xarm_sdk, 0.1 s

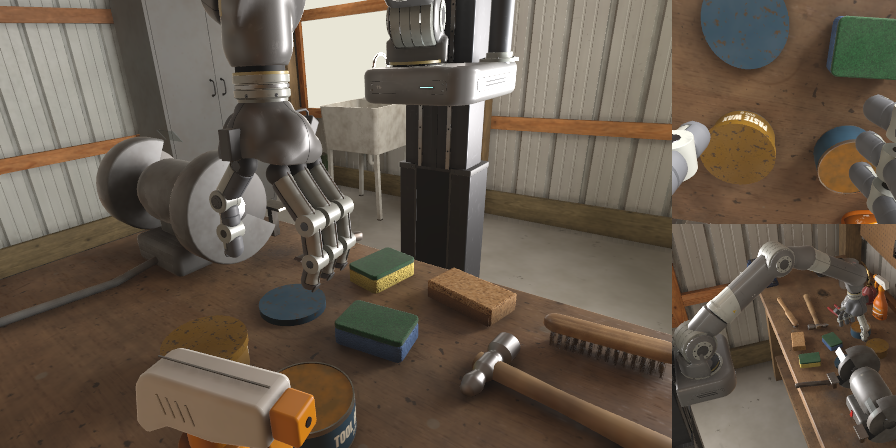R 727 211 1018, 5 2 -100, -18 98 1, 116, tips 0 -71 176, 30 68 178, 0 68 178, -30 68 178. Camera 1025 580 1235, -69 -62 -37, -65 76 -6
arm.set_servo_cartesian([727.3, 211.1, 1017.6, 179.6, 3.0, -169.6])
arm.set_gripper_position(647)
arm.move_thumb(0.0, -70.8, 175.8)
arm.move_index(30.3, 68.4, 178.1)
arm.move_middle(0.0, 68.4, 178.1)
arm.move_ring(-30.3, 68.4, 178.1)

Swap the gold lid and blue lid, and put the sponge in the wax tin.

arm.set_servo_cartesian([773.4, 191.3, 1002.5, 179.7, 3.7, -168.6])
arm.set_gripper_position(649)
arm.move_thumb(0.0, -70.3, 176.3)
arm.move_index(30.3, 68.8, 178.0)
arm.move_middle(0.0, 68.8, 178.0)
arm.move_ring(-30.3, 68.8, 178.0)
